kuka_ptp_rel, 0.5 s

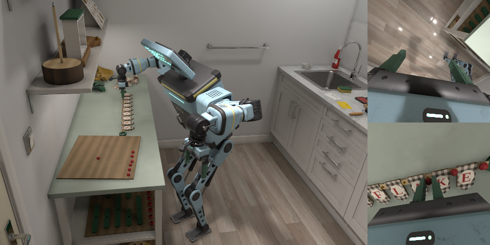R joints 101 116 -84 104 95 -80 11, 241 -656 42, -1 0 -100, -39 -92 1, 16. L joints 17 114 12 85 114 -92 0, 428 579 214, 0 0 -100, 0 -100 0, 110. Torso joints 395. Base. Camera 1058 1417 977, -49 -73 -47, -84 54 4

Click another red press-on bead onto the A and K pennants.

R: PTP_REL {A1 -0.19, A2 -0.31, A3 -0.61, A4 -0.18, A5 -0.16, A6 0.71, A7 0.08}
R: GRIP(0.3)
L: PTP_REL {A1 -0.11, A2 -0.01, A3 -0.01, A4 0.06, A5 -0.02, A6 0.09, A7 0.05}
